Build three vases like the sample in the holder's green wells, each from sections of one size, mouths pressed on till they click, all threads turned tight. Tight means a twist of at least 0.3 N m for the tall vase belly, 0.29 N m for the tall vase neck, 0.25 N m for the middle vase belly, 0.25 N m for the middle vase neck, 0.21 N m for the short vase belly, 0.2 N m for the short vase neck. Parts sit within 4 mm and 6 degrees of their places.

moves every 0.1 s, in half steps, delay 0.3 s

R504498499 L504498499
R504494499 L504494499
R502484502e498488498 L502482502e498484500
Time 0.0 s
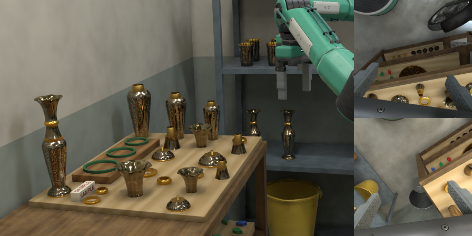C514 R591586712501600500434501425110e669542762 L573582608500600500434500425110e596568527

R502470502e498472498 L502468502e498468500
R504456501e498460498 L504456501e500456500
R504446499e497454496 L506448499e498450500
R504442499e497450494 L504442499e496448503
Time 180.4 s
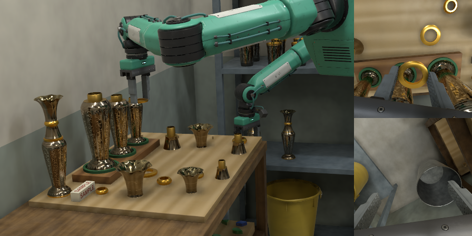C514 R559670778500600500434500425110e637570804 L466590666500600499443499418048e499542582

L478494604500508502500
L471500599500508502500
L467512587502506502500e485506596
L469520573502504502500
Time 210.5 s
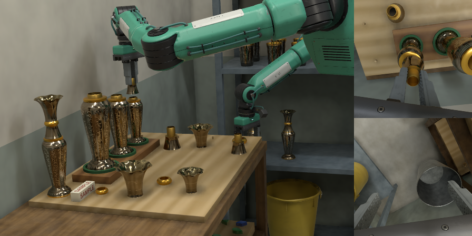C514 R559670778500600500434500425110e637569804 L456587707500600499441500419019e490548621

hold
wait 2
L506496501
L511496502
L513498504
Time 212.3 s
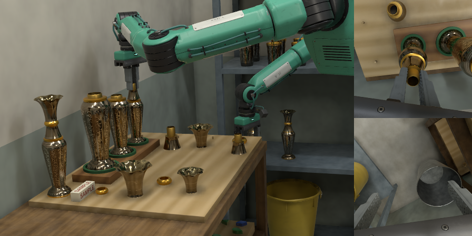C514 R559670778500600500434500425110e637569804 L456591708499600500441499419019e490550622

hold
L502498500500544500500
L502500500500588500500
L504502499498604500500
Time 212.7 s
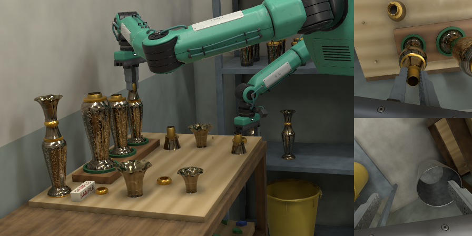C514 R559670778500600500434500425110e637569804 L456591708499600500441499419019e490550622

L504502499498606500500
L502504500498606500500e497486505
L502504500500606500500
L504504499500606500500
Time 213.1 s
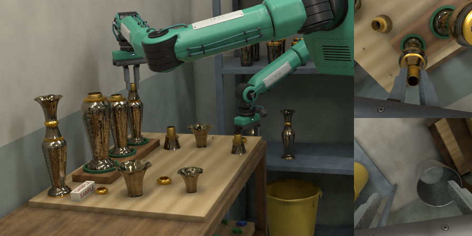C514 R559670778500600500434500425110e637569804 L456591708499600500403499476019e490549622

L504504499500608500500
L502504500498608500500
L502504500498608500500
L504504499500606500500
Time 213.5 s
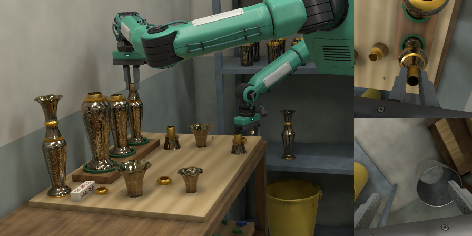C514 R559670778500600500434500425110e637569804 L456591708499600500415499553019e490547621

L504504499500606500500e498490502
L504504499500606500500
L502504500500608500500
L502502500498608498500
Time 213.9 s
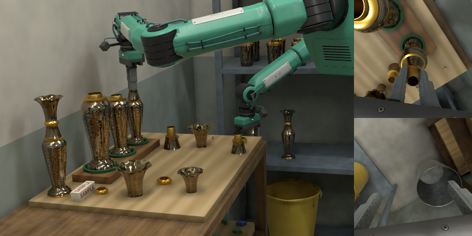C514 R559670778500600500434500425110e637569804 L456591708499600500477500597019e489545621

L504502499498608500500
L504500499500608500500
L504498497500600500500e498492502
L504498499500562500500
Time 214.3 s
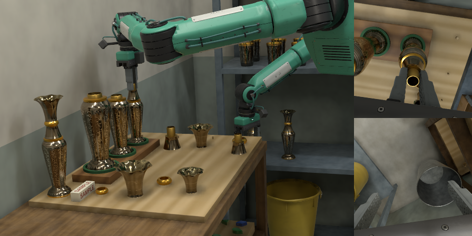C514 R559670778500600500434500425110e637569804 L456591708499600499554501584019e489544621

L504498499500524500500
hold
hold
L502498500500500500519
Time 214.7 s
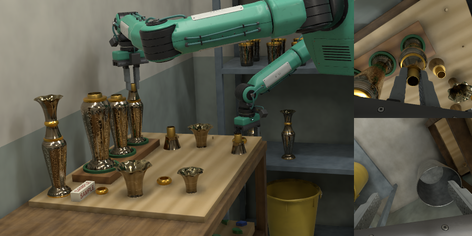C514 R559670778500600500434500425110e637569804 L456591708499600500587501550019e489543621

hold
hold
hold
L504498499500492500500
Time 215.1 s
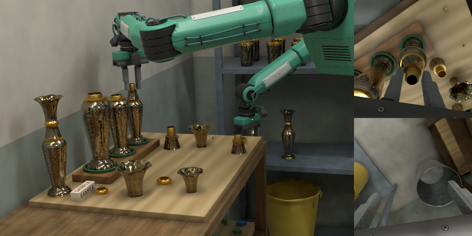C514 R559670778500600500434500425110e637569804 L456591708499600500587501550038e489543621

L504498499500456500500
L504498499500418500500
L502498500500400500500e500504510
L502496502500394500500
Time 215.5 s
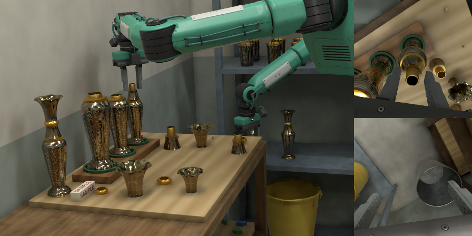C514 R559670778500600500434500425110e637569804 L456591708499600500579501561038e489543621

L502496502500394500500
L504498499500394502500
L504498497500396502500e501506504
L502498500500394500500
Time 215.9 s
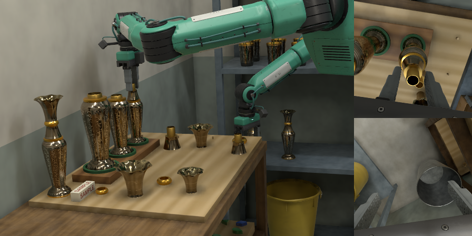C514 R559670778500600500434500425110e637569804 L456591708500600500515500599038e489544621

L502496500500394500500
L504498499500394500500
L504498499500396502500e501506506
L502498500500394500500
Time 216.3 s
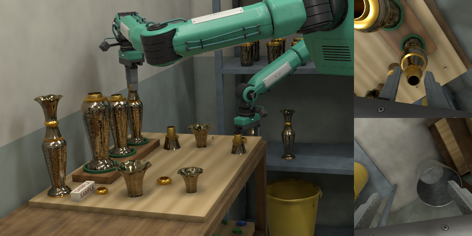C514 R559670778500600500434500425110e637569804 L456591708500600499449500586038e489545621

L502496500500396500500
L504498499500396500500
L502498500500394502500e501506506
L502498500500396502500
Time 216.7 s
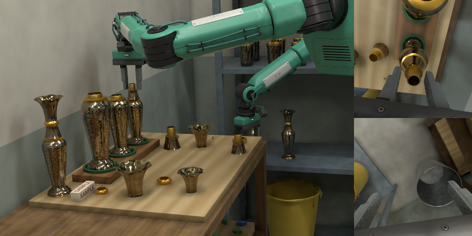C514 R559670778500600500434500425110e637569804 L456591708500600499401500517038e490548622

L502496500502396500500
L504498499502396500500
L504498499500394500500
L504498499500396500500e502508510
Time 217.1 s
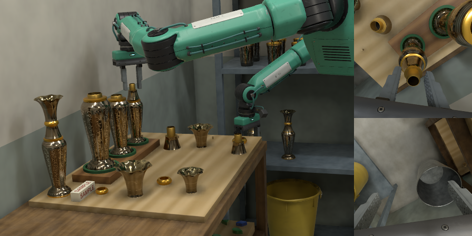C514 R559670778500600500434500425110e637569804 L456591708500600500418499443038e490549622

L502498500500396500500
L502496500500394502500
L504498501500396502500
L504498501502396500500e501508508
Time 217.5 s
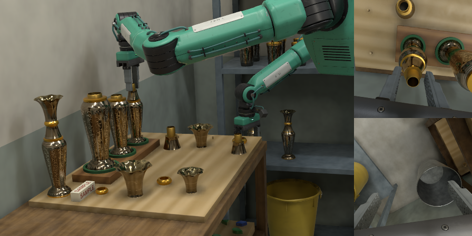C514 R559670778500600500434500425110e637569804 L456591708500600499482499402038e491552623

L502498500502394500500
L500496498500396502500
L502498500500396500500
L504498499502394500500
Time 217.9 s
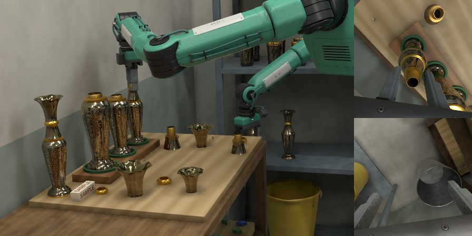C514 R559670778500600500434500425110e637569804 L456591708500600500548500412038e491554623

L504498499500396500500e504512509
L504496499500404502500
L502498500500438502500
hold
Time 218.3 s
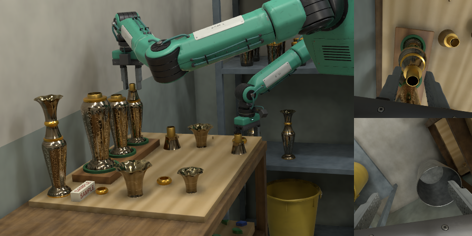C514 R559670778500600500434500425110e637569804 L456591708500600500598500481038e492557624

hold
hold
L504496499
L504496499500500500462
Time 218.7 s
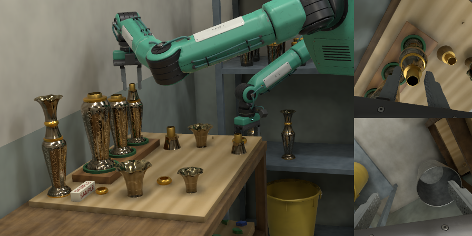C514 R559670778500600500434500425110e637569804 L456591708499600500600501508038e492558625

hold
hold
hold
L502498500500508500500
L502500500500546500500
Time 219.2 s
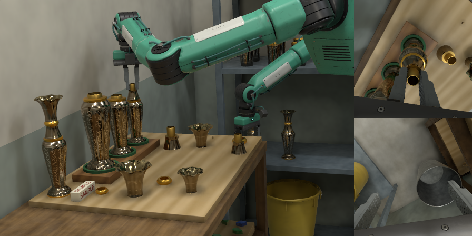C514 R559670778500600500434500425110e637569804 L456591708499600500600501508019e492558625

L504502499500588500500
L504502499500608500500e496486499
L504504499498612500500
L504504499498612500500
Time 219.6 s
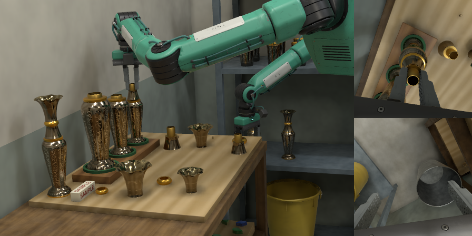C514 R559670778500600500434500425110e637569804 L456591708500600500597500476019e492557624

L502504500498612500500
L502504500498612500500e496484501
L502504500498612500500
L504504499500614500500
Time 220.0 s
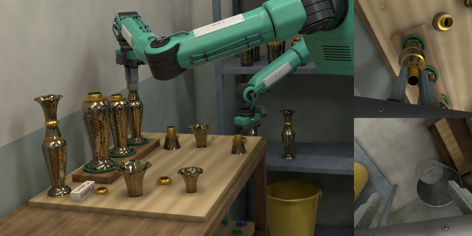C514 R560670778500600500434500425110e637569804 L456591708499600500557500418019e491555624

L504504499500612500500
L504504499498612500500
L504504499498612500500e497488505
L504504499498612500500
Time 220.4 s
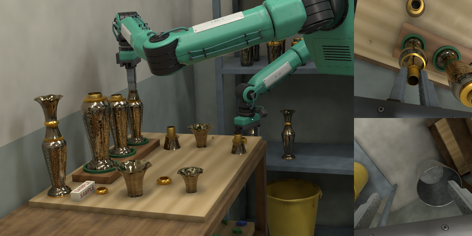C514 R559670778500600500434500425110e637569804 L456591708499600500467500406019e491551622

L504506499498612500500
L502506500498612500500
L502506498498614498500
L502506498498614498500e498490502
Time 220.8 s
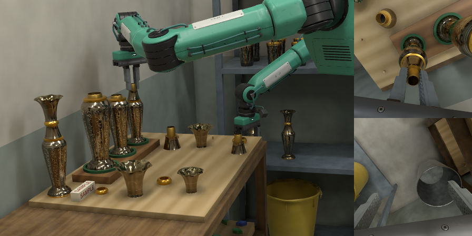C514 R560670778500600500434500425110e637569804 L456591708499600500408499460019e490549622

L504506497498612500500
L504506499500610500500
L504506499500612500500
L504506499498612500500e498490502
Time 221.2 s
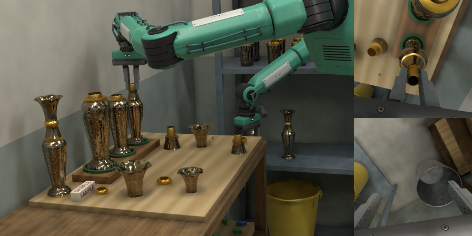C514 R560670778500600500434500425110e637569804 L456591708500600500409500541019e490547622

L504506499498612500500
L504506499500612500500
L502506500500612500500
L504504499500612500500
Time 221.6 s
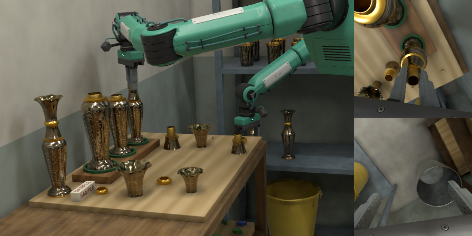C514 R560670778500600500434500425110e637569804 L456591708499600500469500595019e489545621

L504502499498612500500e499490504
L504502499500612500500
L504500499500606500500
L504500499500566500500
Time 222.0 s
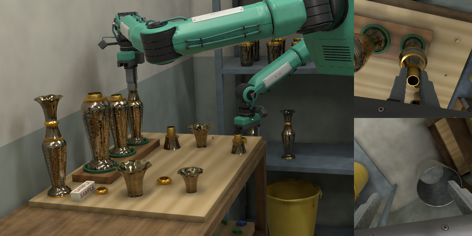C514 R559670778500600500434500425110e637569804 L456591708499600500548501588019e489543621

L504500499500526500500
hold
hold
L502500500500500500519
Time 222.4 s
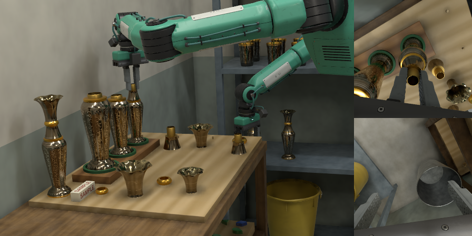C514 R559670778500600500434500425110e637569804 L456591708499600500585501553019e489543621

hold
hold
hold
L504496499500492500500
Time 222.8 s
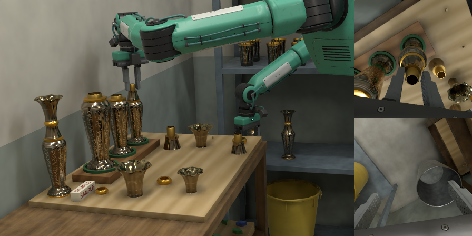C514 R559670778500600500434500425110e637569804 L456591708499600500585501552037e489543621

L504496499500452500500
L504498499500412500500
L502498500500392500500e500504510
L502498502500388500500
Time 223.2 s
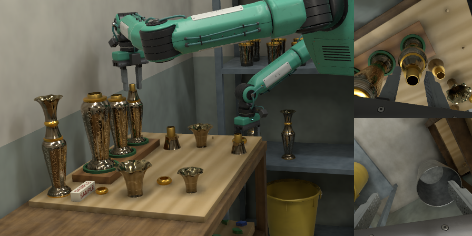C514 R559670778500600500434500425110e637569804 L456591708500600500577500564038e489543621

L504498501500388502500
L504498499500388502500
L502498500500388500500e501506506
L502496500500388500500
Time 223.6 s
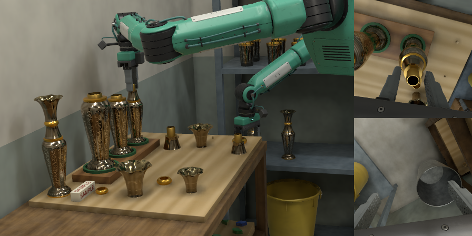C514 R559670778500600500434500425110e637569804 L456591708500600500506500600038e489544621

L502496500500390500500
L504498499500388502500
L504498499500386502500e501508508
L504498499500388500500
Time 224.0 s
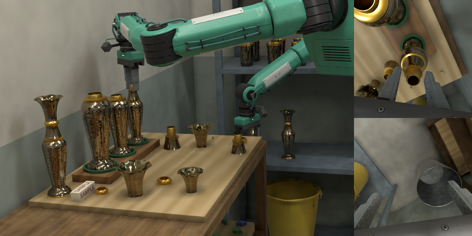C514 R559670778500600500434500425110e637569804 L456591708500600499431500572038e489546622

L502498500502388500500
L502498500502388500500
L502498500500388500500e501506508
L504498499500388500500
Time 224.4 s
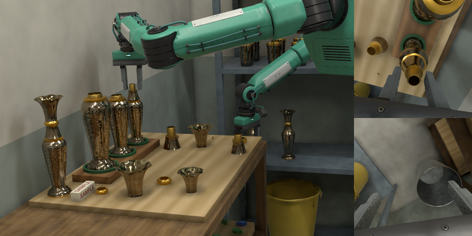C514 R559670778500600500434500425110e637569804 L456591708499600500400499498038e490548622

L502496500500386500500
L502498500500388500500
L502498500500390500500e502510510
L504498499500388500500
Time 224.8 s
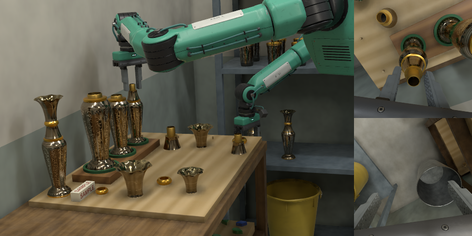C514 R559670778500600500434500425110e637569804 L456591708500600500427499432038e490549622

L504496499500388502500
L504498499500388502500
L502498500502388500500e502510510
L502498500502388500500
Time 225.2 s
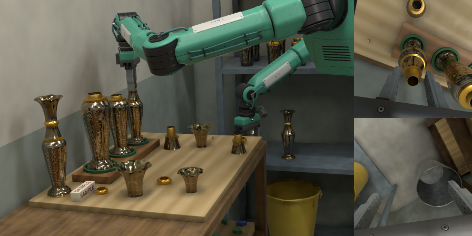C514 R559670778500600500434500425110e637569804 L456591708500600499502499400038e491552623

L502496500500388502500
L504498499500388502500
L504498499500388500500e504512509
L502498500500398500500
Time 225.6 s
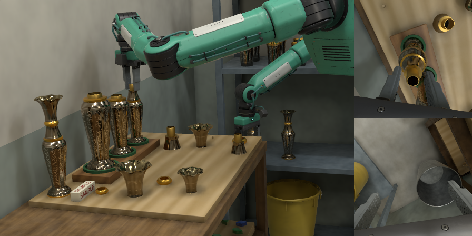C514 R559670778500600500434500425110e637569804 L456591708500600499581500442038e491555624

L502496500500436500500
L504498499500476500500
hold
L502498500500500502500
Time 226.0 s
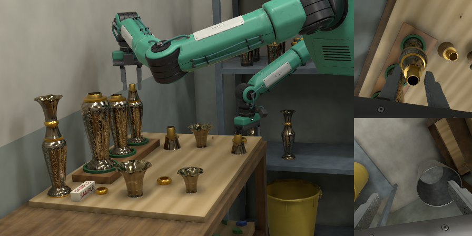C514 R559670778500600500434500425110e637569804 L456591708500600499600500507038e492558625

hold
L504498499500500500462
hold
hold
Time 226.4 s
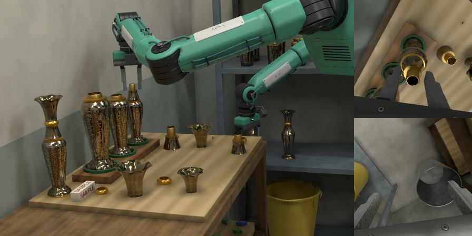C514 R559670778500600500434500425110e637569804 L456591708499600499600501509038e492558625

hold
L502498500500508500500
L502498500500546500500
L502500500500588500500
